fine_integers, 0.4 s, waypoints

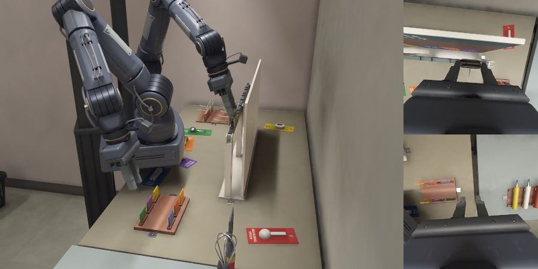R -27 -504 223, 23 -11 -97, -40 -91 0, 24. L 309 -238 307, 31 -13 -94, -41 -91 -1, 49. Base. Camera -27 -1351 717, 19 90 -40, 98 -21 0
-2712,-50370,22277,29948,-6309,3914,2379,30886,-23787,30658,29633,-6316,5245,4936,0,0,0

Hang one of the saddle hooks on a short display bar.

-2658,-50335,22278,29999,-6169,3899,2380,30886,-23787,30058,29610,-6325,5229,3001,13,-11,-3
